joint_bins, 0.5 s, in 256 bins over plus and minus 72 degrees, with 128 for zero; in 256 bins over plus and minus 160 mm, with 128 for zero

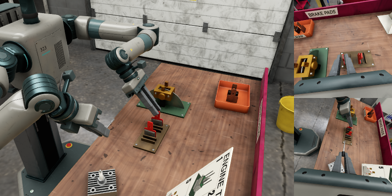R joints 62 66 -30 105 -73 96 -50, 560 -375 183, 22 53 -82, 97 -8 21, 11. L joints 90 6 -86 104 53 -97 93, 647 -92 83, 62 -1 -79, -3 -100 0, 18. Torso joints 627. Base. Camera 862 -876 695, -25 79 -56, 95 31 0

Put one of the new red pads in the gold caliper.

128 128 128 128 128 128 128 0 128 128 128 128 128 128 128 1 128 128 128 128
